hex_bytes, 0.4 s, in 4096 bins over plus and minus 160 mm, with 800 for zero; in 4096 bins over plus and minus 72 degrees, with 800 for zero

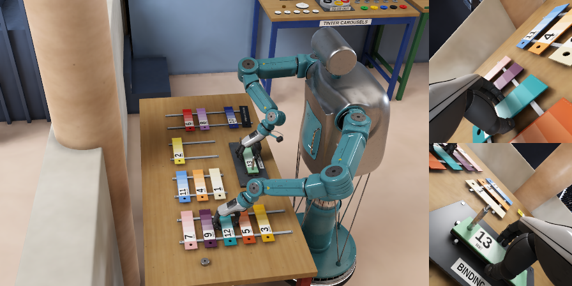R 184 1294 1580, 0 100 2, -99 0 -17, 51, tips 15 13 125, 21 79 126, 4 80 125. L 79 1317 1202, 0 100 0, 99 0 15, 40, tips 15 -19 124, 21 -74 125, 4 -75 125. Base. Camera 1333, 2 61 79, 100 -2 0

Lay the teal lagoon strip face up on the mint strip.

72A80556580080080075A8008008008008008008008008008588276F2800800800BD47FF7F37FB800800800800800800800800800
